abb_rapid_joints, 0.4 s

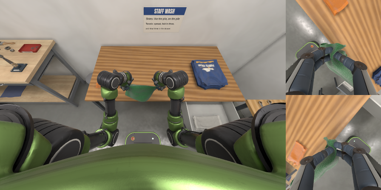R joints -15 3 145 15 -98 158, 447 -102 1112, 24 0 -97, -71 -68 -17, 0, tips 0 -8 142, 12 9 145, -12 8 145. L joints -15 3 145 15 -98 158, 448 100 1112, 24 0 -97, 71 -68 18, 1, tips 0 9 142, 12 -9 144, -12 -10 145. Torso joints 678. Base. Head 0 63. Camera 94 -1 1664, 45 0 -89, 0 -100 0
T_ROB_R: MoveAbsJ [-15.3,3.1,144.7,14.6,-98.3,157.8], vmax, fine, tool0;
T_ROB_R: g_MoveTo 0.0;
T_ROB_R: Set_thumb [0.0,-7.9,142.5];
T_ROB_R: Set_index [11.5,8.7,144.5];
T_ROB_R: Set_middle [-11.5,8.5,144.6];
T_ROB_L: MoveAbsJ [-15.2,3.0,144.7,14.9,-98.0,157.5], vmax, fine, tool0;
T_ROB_L: g_MoveTo 1.4;
T_ROB_L: Set_thumb [0.0,9.0,142.3];
T_ROB_L: Set_index [11.5,-8.8,144.5];
T_ROB_L: Set_middle [-11.5,-10.4,144.8];
Set_torso [677.8];
Set_base [0.0,0.0,0.0];
Set_head [-0.1,63.0];

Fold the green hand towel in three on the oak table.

T_ROB_R: MoveAbsJ [-15.2,3.3,144.2,14.8,-98.1,157.8], vmax, fine, tool0;
T_ROB_R: Set_thumb [0.0,9.1,132.9];
T_ROB_R: Set_index [11.5,-4.9,138.1];
T_ROB_R: Set_middle [-11.5,-6.5,137.5];
T_ROB_L: MoveAbsJ [-15.0,3.2,144.2,15.2,-97.8,157.4], vmax, fine, tool0;
T_ROB_L: g_MoveTo 0.0;
T_ROB_L: Set_thumb [0.0,-8.8,133.1];
T_ROB_L: Set_index [11.5,4.5,138.5];
T_ROB_L: Set_middle [-11.5,3.9,138.6];
Set_base [-63.7,-9.4,0.5];
